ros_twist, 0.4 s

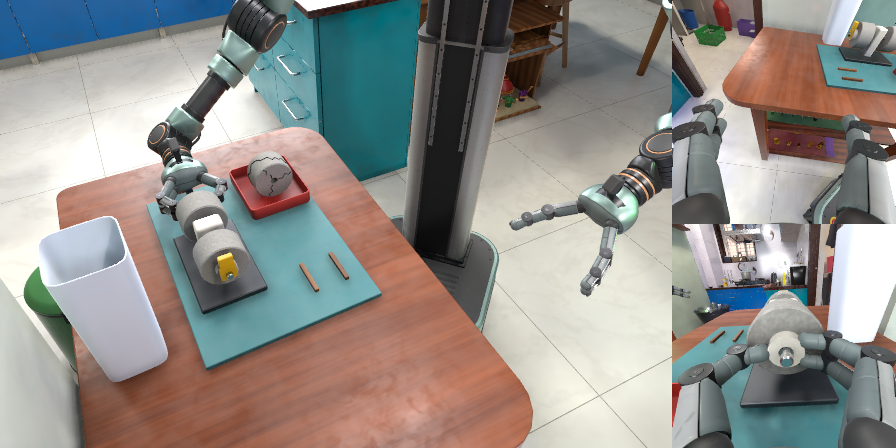R 533 -341 87, 66 75 -2, 75 -66 0, 27, tips 0 -22 129, 12 21 130, -12 22 130. L 447 274 119, 70 -56 -44, -61 -79 4, 126, tips 0 75 145, 12 -74 147, -12 -74 147. Base. Camera 1097 188 731, -66 -29 -69, -38 92 -3

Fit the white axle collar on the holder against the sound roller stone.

right_twist: {linear: {x: 0.001, y: 0.001, z: 0.002}, angular: {x: 0.00, y: 0.00, z: 0.00}}
right_gripper: {position: 0.036}
right_thumb: {thumb_x: 0.000, thumb_y: -0.022, thumb_z: 0.003}
right_index: {index_x: 0.000, index_y: 0.022, index_z: 0.003}
right_middle: {middle_x: 0.000, middle_y: 0.021, middle_z: 0.003}
left_twist: {linear: {x: 0.000, y: 0.000, z: 0.000}, angular: {x: 0.00, y: 0.00, z: 0.00}}
left_gripper: {position: 0.126}
left_thumb: {thumb_x: 0.000, thumb_y: 0.000, thumb_z: 0.000}
left_index: {index_x: 0.000, index_y: 0.000, index_z: 0.000}
left_middle: {middle_x: 0.000, middle_y: 0.000, middle_z: 0.000}
cmd_vel: {linear: {x: 0.000, y: 0.000}, angular: {z: 0.000}}
